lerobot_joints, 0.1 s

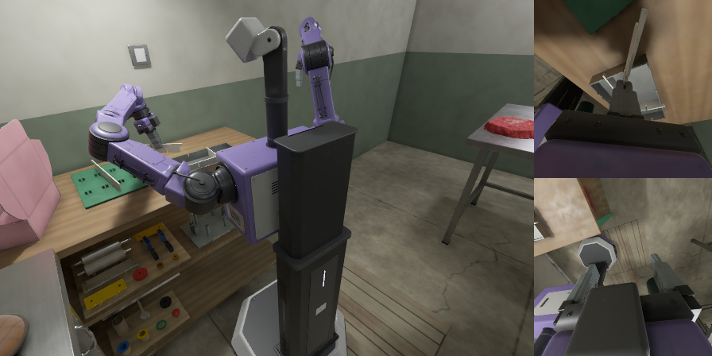R joints 169 -6 -43 78 55 -122 2, 402 -420 320, 0 0 -100, 0 -100 0, 94. L joints 124 39 65 70 87 122 42, 556 253 139, -14 -22 -97, 82 -57 0, 3. Torso joints 590. Base. Camera -514 431 537, 72 -48 -50, -57 -82 -4
{"right_j1.pos": 168.8, "right_j2.pos": -6.5, "right_j3.pos": -42.9, "right_j4.pos": 78.1, "right_j5.pos": 54.9, "right_j6.pos": -121.8, "right_j7.pos": 1.9, "right_grip.pos": 100, "left_j1.pos": 123.9, "left_j2.pos": 38.5, "left_j3.pos": 64.9, "left_j4.pos": 69.6, "left_j5.pos": 87.3, "left_j6.pos": 122.4, "left_j7.pos": 41.8, "left_grip.pos": 3, "t1.pos": 590.3, "forward.pos": 0.0, "left.pos": 0.0, "turn_left.pos": 0.0}

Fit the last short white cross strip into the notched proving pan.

{"right_j1.pos": 168.9, "right_j2.pos": -6.5, "right_j3.pos": -42.9, "right_j4.pos": 78.1, "right_j5.pos": 55.0, "right_j6.pos": -121.8, "right_j7.pos": 1.9, "right_grip.pos": 100, "left_j1.pos": 123.8, "left_j2.pos": 35.7, "left_j3.pos": 64.9, "left_j4.pos": 70.4, "left_j5.pos": 87.7, "left_j6.pos": 123.6, "left_j7.pos": 33.2, "left_grip.pos": 0, "t1.pos": 590.3, "forward.pos": 0.1, "left.pos": 0.0, "turn_left.pos": 0.0}
